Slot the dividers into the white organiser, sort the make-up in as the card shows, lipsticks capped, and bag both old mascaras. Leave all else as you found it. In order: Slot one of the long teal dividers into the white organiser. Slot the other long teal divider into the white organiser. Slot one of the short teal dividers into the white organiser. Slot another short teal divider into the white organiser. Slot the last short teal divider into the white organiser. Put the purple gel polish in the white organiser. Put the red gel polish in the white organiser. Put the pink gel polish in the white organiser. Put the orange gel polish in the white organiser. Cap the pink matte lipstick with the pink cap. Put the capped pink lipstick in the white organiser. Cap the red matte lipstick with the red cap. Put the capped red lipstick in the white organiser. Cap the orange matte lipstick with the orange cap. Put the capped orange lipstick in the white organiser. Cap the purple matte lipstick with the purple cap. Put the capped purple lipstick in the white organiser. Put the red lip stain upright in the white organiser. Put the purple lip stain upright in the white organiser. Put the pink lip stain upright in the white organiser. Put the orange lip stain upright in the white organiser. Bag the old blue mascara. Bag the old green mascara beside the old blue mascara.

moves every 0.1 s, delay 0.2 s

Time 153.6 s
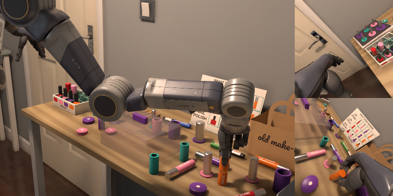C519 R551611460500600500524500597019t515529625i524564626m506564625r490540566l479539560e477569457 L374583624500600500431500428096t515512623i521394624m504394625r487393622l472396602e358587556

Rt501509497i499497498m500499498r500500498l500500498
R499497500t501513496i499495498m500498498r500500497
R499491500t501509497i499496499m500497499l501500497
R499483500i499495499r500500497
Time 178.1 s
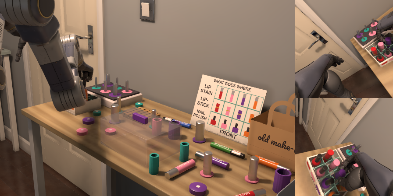C519 R429609599497600503524498597018t515530624i524564625m507562625r490543556l478541551e441581499 L374583624500600500431500428096t515512623i521394624m504394625r487393622l472396602e358587556

hold
Rt500499500m500502500
R500498498t500498500i500501500m500502500r500497503l501498503
R500491498i499501500r500498506l501498505
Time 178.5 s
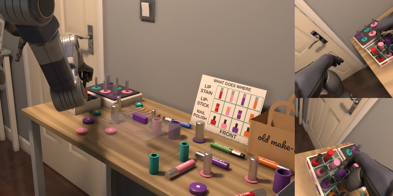C519 R429610599497600503524498597022t515528624i524566625m507565625r490543556l478541551e441581499 L374583624500600500431500428096t515512623i521394624m504394625r487393622l472396602e358587556

R500485499t500498500m500502501r500499505l500499504
R500482499r500500503l500499502
R500484499r500500502l500500502
R500489499r500500502
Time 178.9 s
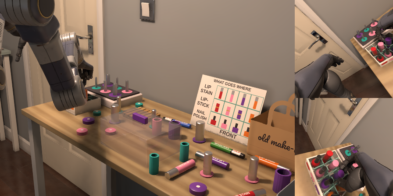C519 R429605599497600503524498597026t515526624i524567625m507568625r490541561l478540555e441580500 L374583624500600500431500428096t515512623i521394624m504394625r487393622l472396602e358587556

Rr500500502
Rr500500502l501500502
Rr500500502
Ri500501500r500500502
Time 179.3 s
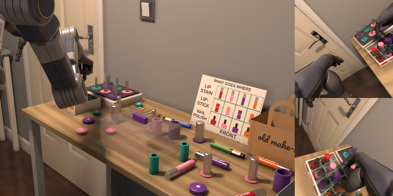C519 R429602599497600503524498597026t515526624i523567625m507568625r490540564l479539558e442580501 L374583624500600500431500428096t515512623i521394624m504394625r487393622l472396602e358587556

Rt500495501i500506501m499496498
Rt500484502i498518502m499484486
Rt500471501i496530500m499475466
Rt500468498i495531497m500480456r500500501l500500501
Rt500476497i494521496m501492465
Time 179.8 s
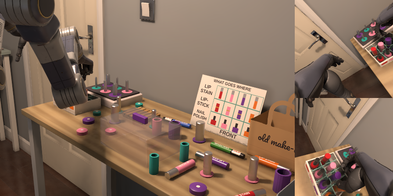C519 R429602599497600503524498597041t515512626i522585627m505551610r490540565l479539559e442580501 L374583624500600500431500428096t515512623i521394624m504394625r487393622l472396602e358587556

Ri495510497m501499485
Ri497503499m500500495
Rm500500497
Rm500501497
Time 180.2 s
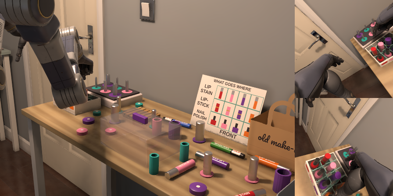C519 R429602599497600503524498597071t515488623i515606623m506543577r490540566l478539560e442580501 L374583624500600500431500428096t515512623i521394624m504394625r487393622l472396602e358587556

R503494494500502500500
R508488488501505500500
R518485478501509500500
R528486467501514500500t500501500i499496501
R533489460502517500500t500509501i499483502
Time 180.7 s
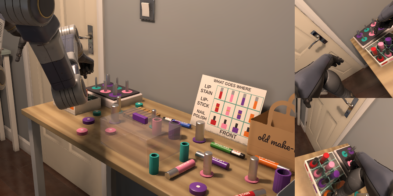C519 R432599596497600504529497596072t515488623i515606623m506544574r490540566l479539560e442581498 L374583624500600500431500428096t515512623i521394624m504394625r487393622l472396602e358587556

R535491458502519500500t500512501i500482502
R535493457501519500500t500515501i500486501
R535495457501519500500t500513500i500489500
R535497457501519500500t500513500i500489500
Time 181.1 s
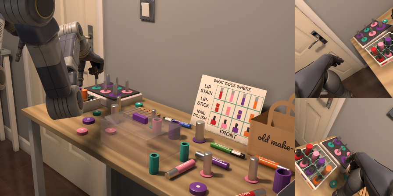C519 R446594579498600507553495585054t515498624i515589626m506544574r490540566l479539560e439586485 L374583624500600500430500428096t515512623i521394624m504394625r487393622l472396602e358587556

R536497457501519500500t500513500i500489500
R535498458502519500500t500512500i500488500
R535498457501519500500t500510500i500494500
R535498457501519500500t500509500i500494500
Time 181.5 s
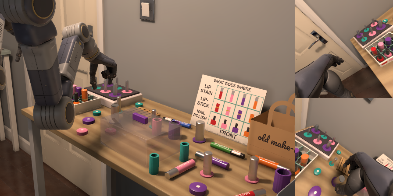C519 R462593561500600510575493566032t515513624i515577626m506544574r490540566l479539560e433589473 L374583624500600500431500428096t515512623i521394624m504394625r487393622l472396602e358587556

R535499458501519500500t500501500i500495499
R534500458501518500500i500498500
R534499458502518500500t501500500i500497500
R535499458502519500500t501507499i501493499m500500499r500500499l500500499
